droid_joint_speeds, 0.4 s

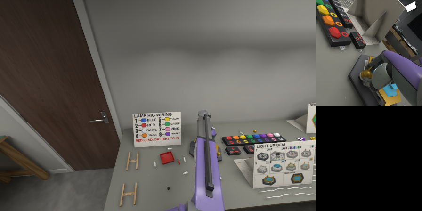R joints 32 84 206 -30 -107 125, 531 -412 938, 0 0 -100, -94 -34 0, 20, tips 14 29 122, 25 65 123, 6 64 122, -8 28 64, -18 31 57. Torso joints 706. Base. Camera 42 151 1703, 80 -17 -57, -21 -98 0

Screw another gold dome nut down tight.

[-0.02, -0.03, -0.210, -0.24, 1.14, -1.54, 0.72, 0.001, -0.011, 0.001, 0.000, 0.008, 0.000, 0.000, 0.012, 0.001, 0.003, 0.002, 0.000, 0.004, 0.000, 0.000, 0.000, 0.000, 0.000, 0.000]
